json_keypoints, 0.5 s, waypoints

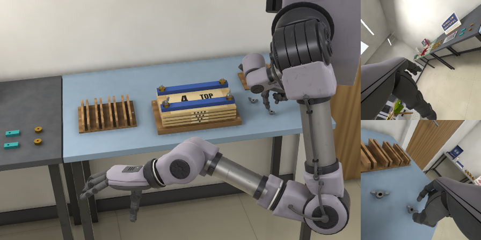R 104 -503 49, 0 1 -100, -75 -66 0, 17, tips 15 24 125, 22 69 125, 5 44 74, -11 40 66, -27 37 59. L 432 342 310, 41 23 -89, -91 21 -36, 96, tips 15 12 123, 26 -105 124, 5 -106 125, -16 -106 122, -40 -102 103. Base. Camera 62 1276 1264, 17 -79 -59, -98 -19 -3
{"right": {"points": [104.2, -503.7, 168.7, 117.7, -490.6, 48.8, 89.8, -515.2, 48.7], "thumb": [15.0, 24.0, 124.6], "index": [22.4, 68.8, 125.5], "middle": [5.0, 43.6, 74.0], "ring": [-11.3, 40.4, 66.1], "little": [-27.0, 37.5, 59.3]}, "left": {"points": [383.6, 315.0, 416.0, 379.6, 354.4, 288.8, 484.9, 329.7, 330.7], "thumb": [15.0, 12.0, 123.1], "index": [25.9, -105.4, 124.4], "middle": [5.0, -106.2, 125.3], "ring": [-16.1, -106.3, 121.7], "little": [-39.7, -102.0, 103.2]}, "base": [0.0, 0.0, 0.000]}

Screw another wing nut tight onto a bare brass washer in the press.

{"right": {"points": [104.9, -504.7, 140.1, 118.3, -491.7, 20.1, 90.4, -516.3, 20.1], "thumb": [14.9, 25.6, 124.6], "index": [22.2, 68.7, 125.5], "middle": [5.0, 43.6, 74.1], "ring": [-11.4, 40.4, 65.3], "little": [-27.0, 37.4, 59.4]}}
